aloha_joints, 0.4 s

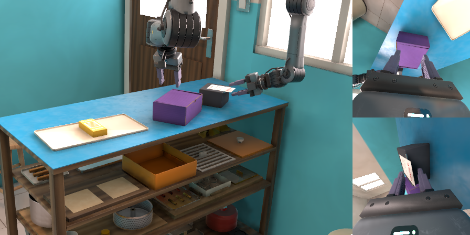R joints -12 37 -75 45 64 27 -19, 228 -372 81, 87 31 -37, -35 -12 -93, 35. L joints -20 17 -30 111 -33 -62 -3, 246 40 185, 15 -33 -93, 94 35 3, 56. Torso joints 742. Base. Camera -798 1210 622, 61 -71 -35, -75 -66 5
[-0.352, 0.305, -0.528, 1.930, -0.570, -1.084, -0.052, 0.60, -0.206, 0.650, -1.300, 0.784, 1.113, 0.464, -0.337, 0.38, 0.742, 0.000, 0.000, 0.000]

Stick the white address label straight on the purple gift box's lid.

[-0.352, 0.304, -0.527, 1.930, -0.571, -1.084, -0.051, 0.60, -0.206, 0.650, -1.300, 0.785, 1.113, 0.465, -0.338, 0.00, 0.742, 0.000, 0.000, 0.000]
